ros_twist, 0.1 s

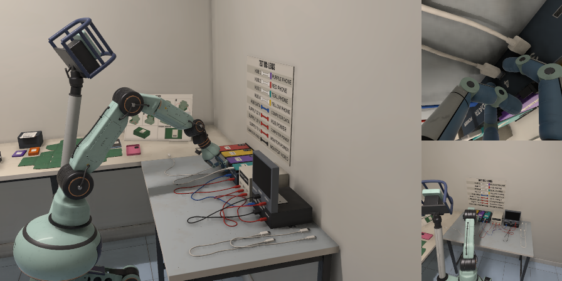R 621 164 26, 51 -1 -86, 86 7 51, 38, tips 0 28 102, 23 12 143, -24 11 145. Base. Camera 170 -1496 710, 22 93 -30, 97 -24 -2

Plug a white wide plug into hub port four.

twist: {linear: {x: -0.018, y: -0.002, z: -0.006}, angular: {x: 0.02, y: 0.05, z: -0.04}}
gripper: {position: 0.045}
thumb: {thumb_x: 0.000, thumb_y: 0.000, thumb_z: 0.000}
index: {index_x: 0.000, index_y: 0.000, index_z: 0.000}
middle: {middle_x: 0.016, middle_y: -0.011, middle_z: -0.018}
cmd_vel: {linear: {x: 0.000, y: 0.000}, angular: {z: 0.00}}
